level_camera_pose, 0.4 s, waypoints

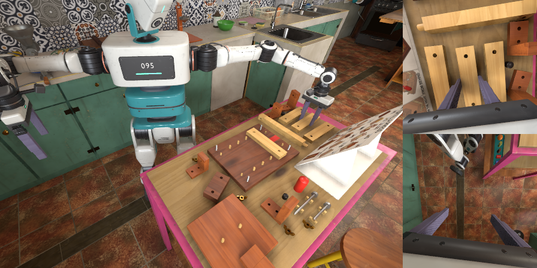R -574 503 491, 0 100 0, 48 0 -88, 128. L 577 642 810, 0 100 0, -59 0 81, 49. Base. Camera 678, 1 68 73, 100 -1 0
R356626373500600500548500412128 L644661453500600500441500581049 B500500500

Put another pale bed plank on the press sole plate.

L644653452500600500442500581039
